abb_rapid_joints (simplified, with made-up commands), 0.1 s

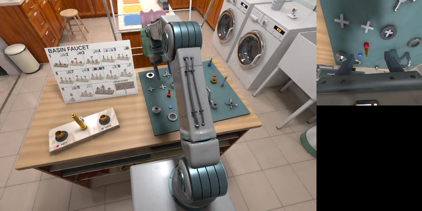R joints 1 48 6 70 -13 88 -16, 600 -16 127, -42 -18 -89, 39 -92 0, 72. Torso joints 539. Base. Camera -4 136 682, 58 -11 -80, -19 -98 0
MoveAbsJ [1.0,48.2,5.6,69.9,-12.9,88.4,-16.1], v10, fine, tool0;
g_MoveTo 71.7;
Set_torso [539.5];
Set_base [0.0,0.0,0.0];

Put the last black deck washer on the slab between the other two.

MoveAbsJ [4.3,51.7,3.9,65.1,-14.2,91.3,-19.5], v300, fine, tool0;
